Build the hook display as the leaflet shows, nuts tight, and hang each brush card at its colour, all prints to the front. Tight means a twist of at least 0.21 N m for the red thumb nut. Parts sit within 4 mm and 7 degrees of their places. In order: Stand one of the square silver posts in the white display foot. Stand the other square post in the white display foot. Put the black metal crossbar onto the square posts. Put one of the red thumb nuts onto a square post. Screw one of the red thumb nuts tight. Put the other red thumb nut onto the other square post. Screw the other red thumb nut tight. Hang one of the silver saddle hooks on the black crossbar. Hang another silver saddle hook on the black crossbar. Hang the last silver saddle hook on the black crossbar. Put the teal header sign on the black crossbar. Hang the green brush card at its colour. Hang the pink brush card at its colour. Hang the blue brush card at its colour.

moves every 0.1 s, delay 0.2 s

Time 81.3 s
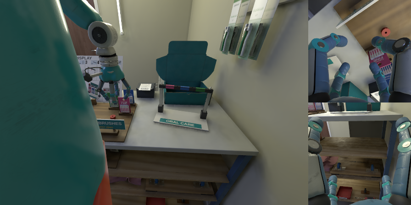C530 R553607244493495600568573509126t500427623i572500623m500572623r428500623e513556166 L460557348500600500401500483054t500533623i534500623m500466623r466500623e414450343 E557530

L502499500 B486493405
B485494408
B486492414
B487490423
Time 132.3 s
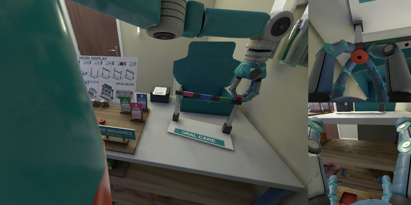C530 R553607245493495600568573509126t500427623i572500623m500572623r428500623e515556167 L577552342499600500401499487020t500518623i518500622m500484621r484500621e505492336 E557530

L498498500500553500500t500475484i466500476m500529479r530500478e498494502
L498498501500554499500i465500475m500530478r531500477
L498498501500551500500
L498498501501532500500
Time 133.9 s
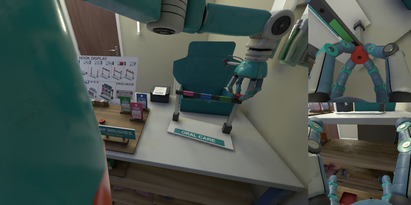C530 R553606245493495600568573509126t500427623i572500623m500572623r428500623e515556167 L577552342500600500540500592020t500518623i518500622m500484621r484500622e505490336 E557530

L498499502
hold
L498499502500503500500
L498499502500518500500t500473482i465500474m499529479e500496501
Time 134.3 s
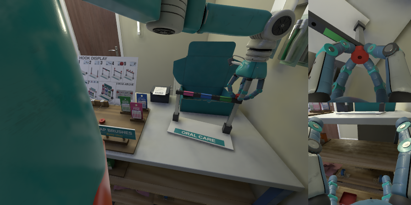C530 R553606245493495600568573509126t500427623i572500623m500572623r428500623e515556167 L577552342500600500553500585020t500518623i518500622m500485621r484500621e505489337 E557530

L498499502500533500500
L498499502500541500500
L498499502500539500500
L499499502500525500500
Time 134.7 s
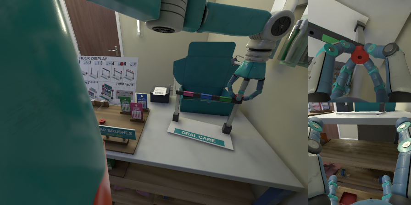C530 R553607245493495600568573509126t500427623i572500623m500572623r428500623e515556168 L577552342500600500572500569020t500518623i518500622m500485621r484500621e505489337 E557530

Lm499529480
hold
Lm499529479r532500476
Lt500479488i472500482m499523486r525500484
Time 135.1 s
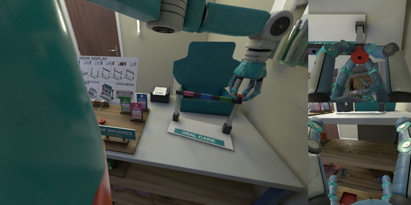C530 R553607245493495600568573509126t500427623i572500623m500572623r428500623e515556168 L577552342500600500592500538020t500518623i518500622m500484621r484500622e505489337 E557530

Lt500492497i489500496m500509497r510500496
Lt500501500i501500500m500499500r499500500
L499499501t500502500i502500500m500498500r499500500
Lt500503499i503500499m500498499r498500499
Lt500504499i504500499m500497499r498500499
Lt500503500i503500500
Lr499500500
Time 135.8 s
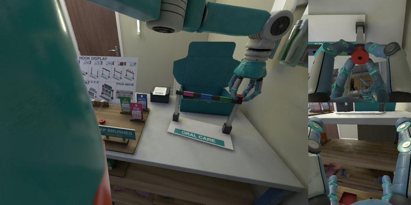C530 R553607245493495600568573509126t500427623i572500623m500572623r428500623e515556167 L577552342500600500593500538026t500520623i520500623m500481622r480500622e505489337 E557530

L499497499
L499492499
L499486500
L500484500
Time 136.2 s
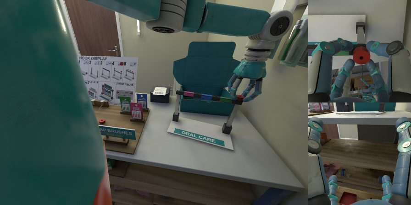C530 R553607245493495600568573509126t500427623i572500623m500572623r428500623e515556167 L577552342500600500593500538031t500523623i523500622m500479621r478500622e505488337 E557530

L500485499i501500500m500499501r499500500
L500490499t500501500m500498501
Lm500497502r498500501
Lm500498501r498500501
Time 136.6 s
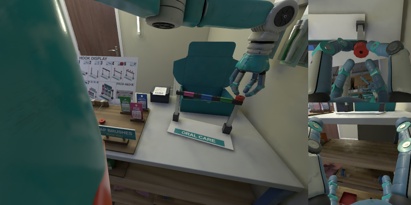C530 R553607245493495600568573509126t500427623i572500623m500572623r428500623e515556167 L577546342500600500593500538032t500523623i523500622m500478622r478500622e505486338 E557530

Li501500501
L498498499500499500500t500504500i505500500m500495500r495500500
L490496499500494500500i505500500r495500500
L480495500500486499500i504500500
L465493502500475498500e462496528
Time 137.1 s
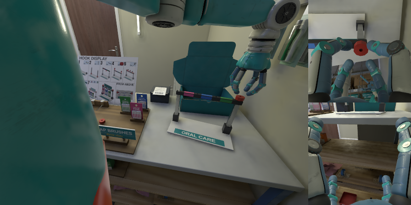C530 R553607245493495600568573509126t500427623i572500623m500572623r428500623e515556167 L577546342500600500592500538036t500525623i525500623m500475623r475500623e505486338 E557530

L452492502499467498500
L443494502498464498500
L440497501498463498500
L439501502498465499500
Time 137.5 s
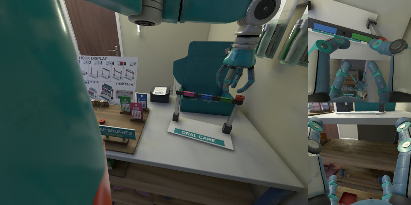C530 R553606245493495600568573509126t500427623i572500623m500572623r428500623e515556167 L563543343502600500574498567043t500528623i529500623m500472623r471500623e489484349 E557530

L438504502498466499500
L438506502498468499500
L439507503498469500500
L440509503498469500500
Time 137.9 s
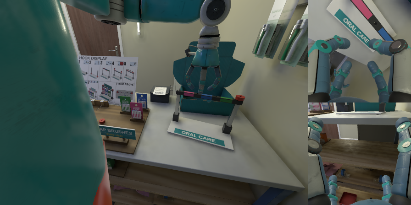C530 R553606245493495600568573509126t500427623i572500623m500572623r428500623e515556167 L537544344505600500530498595043t500528623i529500623m500472623r471500623e463483357 E557530

L441511503498470500500
L440513504498470500500
L441514505498470500500
L441516505498471500500
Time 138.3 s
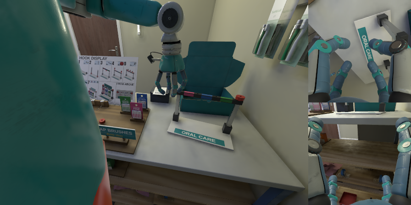C530 R553606245493495600568573509126t500427623i572500623m500572623r428500623e515556167 L507549345506600500478501598043t500528623i529500623m500472623r471500623e432474356 E557530

L442518505498471501500
L442519506498469501500
L444520507499469501500
L443523508499468501500
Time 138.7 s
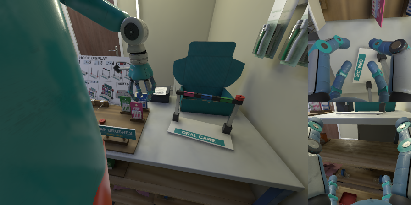C530 R554606245493495600568573509126t500427623i572500623m500572623r428500623e515556167 L485556347506600500442503582043t500528623i529500623m500472623r471500623e419465350 E557530

L444525509499468501500
L446527510499466502500
L449529510499465502500
L453531511499464502500
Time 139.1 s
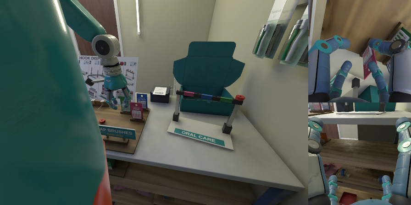C530 R554606245493495600568573509126t500427623i572500623m500572623r428500623e515556167 L460566350504600500411504545043t500528623i529500623m500472623r471500623e412456344 E557530

L458531511500465502500
L470524509500473502500
L481515507500482501500
L491507503500490501500
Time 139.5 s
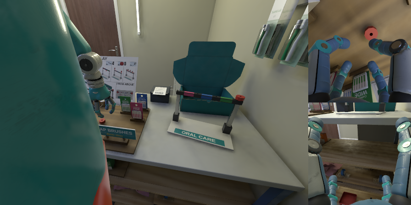C530 R554606245493495600568573509126t500427623i572500623m500572623r428500623e515556167 L438581355500600500401500488043t500528623i529500623m500472623r471500623e411461345 E557530

hold
L500499500
hold
L500500500
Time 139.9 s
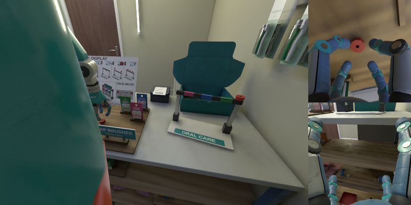C530 R554606245493495600568573509126t500427623i572500623m500572623r428500623e515556167 L435584356499600500403499476043t500528623i529500623m500472623r471500623e410463345 E557530

L501504499500500499500
L502508499499500499500
L501512499
L501515499
L500512499
